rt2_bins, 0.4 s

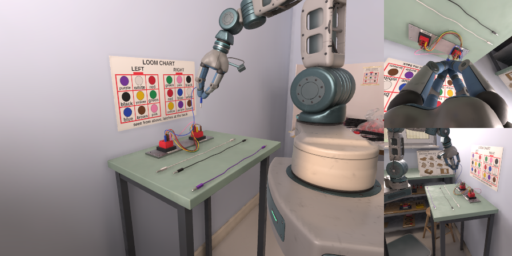R 372 -358 1079, 41 -3 -91, 68 67 28, 0, tips 0 -8 161, 11 0 160, 0 10 161, -11 0 161. Base. Camera 239 434 1120, 22 -95 -22, -98 -22 -4

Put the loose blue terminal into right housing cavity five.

0 142 54 110 129 139 175 255 128 128 127 128 128 128 128 128 128 128 128 128 128 128 128
